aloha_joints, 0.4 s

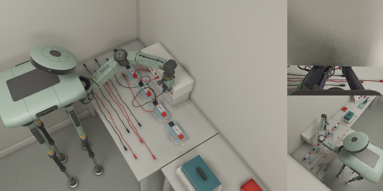R joints -15 109 81 75 -109 -104 -65, 739 -239 170, -5 0 -100, 3 -100 0, 10. Torso joints 589. Base. Camera 51 -1091 1669, 29 49 -82, 86 -51 0
[-0.270, 1.897, 1.421, 1.312, -1.900, -1.813, -1.138, 0.09, 0.589, 0.000, 0.000, 0.000]

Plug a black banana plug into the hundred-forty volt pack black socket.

[-0.271, 1.896, 1.421, 1.309, -1.899, -1.814, -1.134, 0.21, 0.589, 0.000, 0.000, 0.000]
